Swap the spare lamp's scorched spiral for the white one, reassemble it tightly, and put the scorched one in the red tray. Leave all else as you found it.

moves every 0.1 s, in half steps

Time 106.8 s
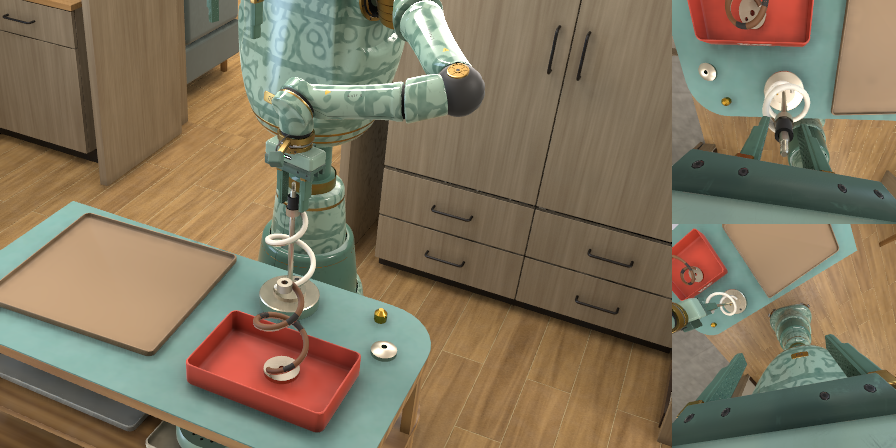C533 R457652651500600501425499566110e401594696 L491719595500600501419500558040e563651590

L500494500
L500484500
L500468500
L500448500
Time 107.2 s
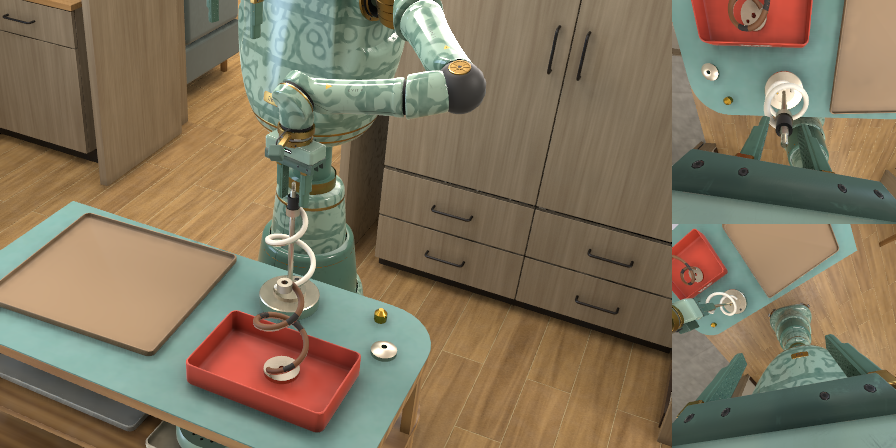C533 R457652651500600501425499566110e401594696 L491714595500600501419499559040e563650590

L500434500
L500428500
L508432497500500500505
L519440488
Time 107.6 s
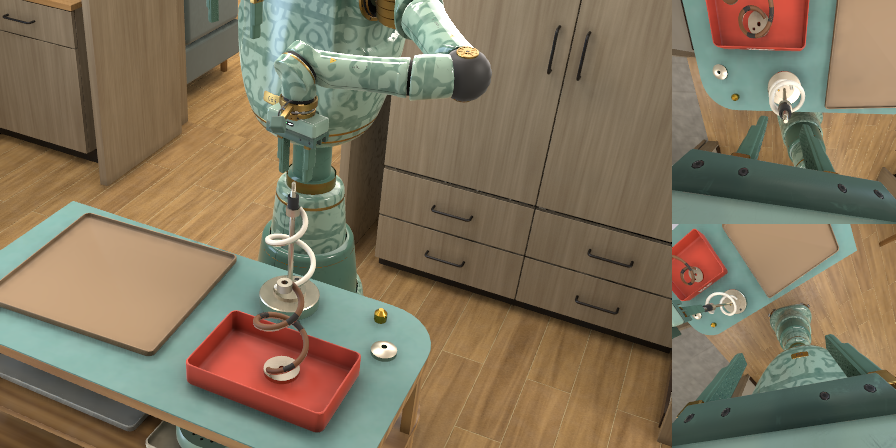C533 R457652651500600501425499566110e401594696 L492700595500600500419499559045e565643589

L537458474500498498513
L559480455
L574504443500496500509
L578524443502496500500
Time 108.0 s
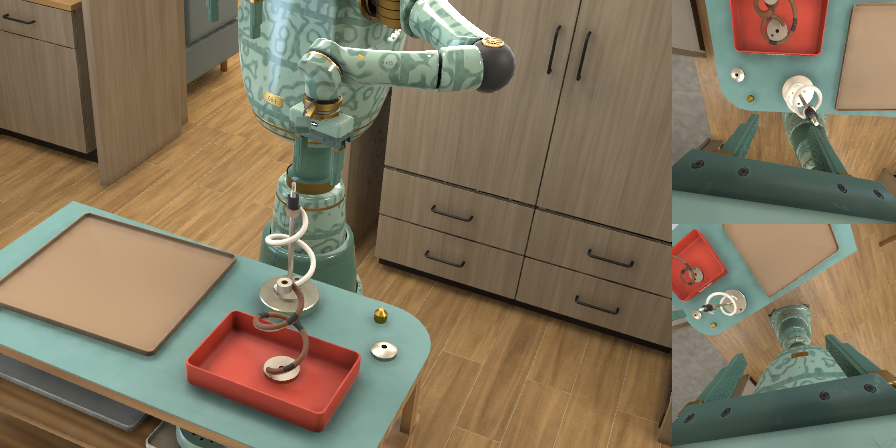C533 R457652651500600501425499566110e401594696 L505697585500600501418499557067e575640593

L571546448500496500500
L560566457500496498500
L552582462498496498500
L548592464498496500500
